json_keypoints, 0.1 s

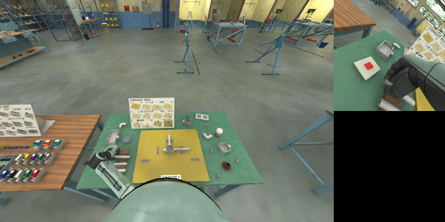R 475 405 31, 0 0 -100, 100 2 0, 15, tips 19 39 149, 30 73 150, 8 73 150, -13 52 67. Base. Head 0 45. Camera 112 0 891, 71 0 -71, 0 -100 0
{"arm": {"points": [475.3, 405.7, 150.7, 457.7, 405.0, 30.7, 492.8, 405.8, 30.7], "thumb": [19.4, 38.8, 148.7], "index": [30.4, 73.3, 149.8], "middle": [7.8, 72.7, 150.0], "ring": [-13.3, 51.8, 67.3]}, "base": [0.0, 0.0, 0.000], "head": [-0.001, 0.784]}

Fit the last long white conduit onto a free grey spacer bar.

{"arm": {"points": [479.4, 391.0, 178.6, 469.2, 390.3, 58.6, 489.3, 390.8, 58.5], "thumb": [20.9, 50.7, 145.0], "index": [29.8, 67.5, 148.7], "middle": [7.5, 67.5, 147.9], "ring": [-13.3, 52.3, 67.3]}}
